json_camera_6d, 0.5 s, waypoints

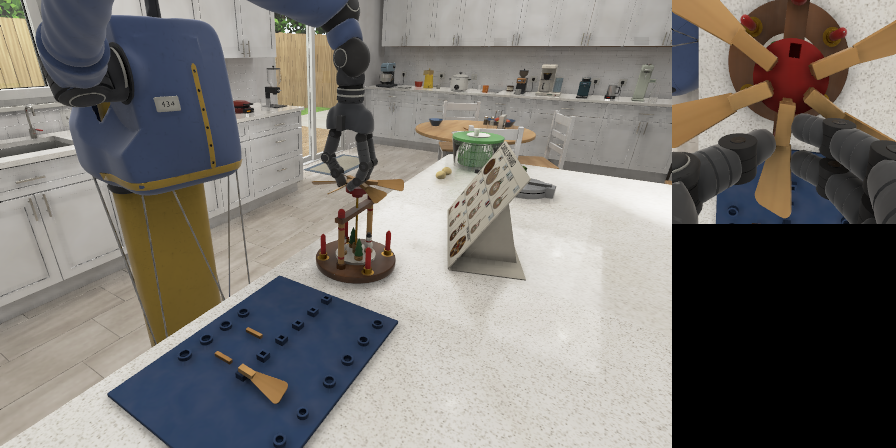R 29 -105 901, -1 90 43, 87 22 -44, 10, tips 0 -18 177, 15 14 178, -15 16 178. Base. Camera 530, 0 -91 -42
{"arm": {"position": [0.029, -0.105, 0.901], "rotation": [0.493, -0.364, 0.790, 0.870, 0.222, -0.441], "gripper": 0.010, "thumb": [0.000, -0.018, 0.177], "index": [0.015, 0.014, 0.178], "middle": [-0.015, 0.016, 0.178]}, "base": [0.000, 0.000, 0.000]}

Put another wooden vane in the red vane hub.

{"arm": {"position": [0.030, -0.101, 0.903], "rotation": [0.494, -0.359, 0.792, 0.869, 0.231, -0.437], "gripper": 0.019, "thumb": [0.000, -0.023, 0.177], "index": [0.015, 0.019, 0.178], "middle": [-0.015, 0.019, 0.179]}, "base": [0.000, 0.000, 0.000]}
